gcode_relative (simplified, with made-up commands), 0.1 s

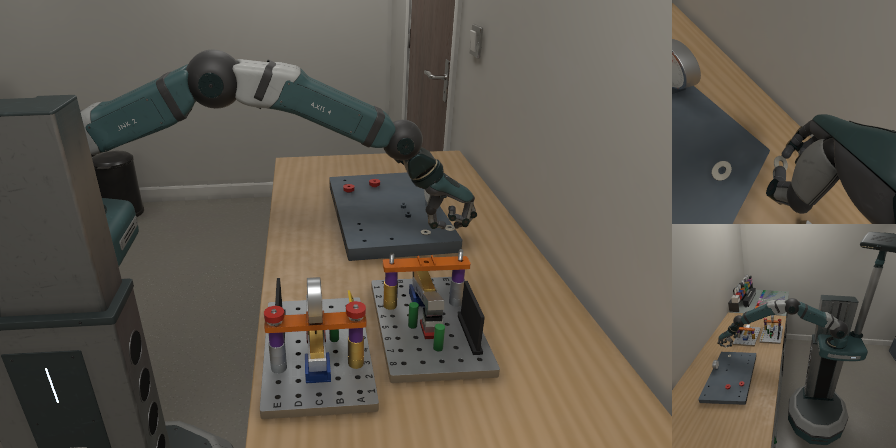R 83 -756 64, 0 0 -100, 1 -100 0, 7, tips 18 31 107, 18 61 108, 6 45 65. Base. Camera -880 -467 596, 88 -5 -46, -6 -100 -2

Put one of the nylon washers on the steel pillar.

G91 G1 X-21.3 Y3.3 Z11.9 A0.0 B0.0 C-1.5 S0.0
